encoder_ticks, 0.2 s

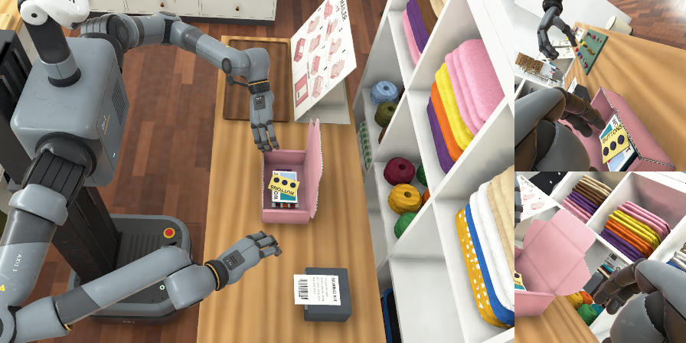R joints -31 71 16 136 86 -21 -18, 485 -279 993, 45 31 -84, 67 50 54, 60, tips 17 9 124, 27 85 125, 6 85 124, -16 85 121. L joints 21 56 -24 125 82 -61 -53, 513 111 947, 37 -15 -92, 9 99 -13, 70, tips 17 -5 124, 27 -90 125, 6 -94 125, -17 -93 121. Torso joints 656. Base. Camera 439 -703 1991, 4 55 -83, 100 1 5
1691,2853,2233,3597,3026,1804,1840,60,17,9,124,27,85,125,6,85,124,-16,85,121,2289,2682,1771,3469,2977,1355,1443,70,17,-5,124,27,-90,125,6,-94,125,-17,-93,121,656,0,0,2048

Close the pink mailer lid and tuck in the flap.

1748,2775,2126,3634,2685,1804,2087,60,17,8,124,27,85,125,6,85,124,-16,84,121,2289,2680,1769,3464,2977,1356,1439,49,17,-18,124,26,-79,125,6,-82,125,-16,-81,121,655,0,0,2048
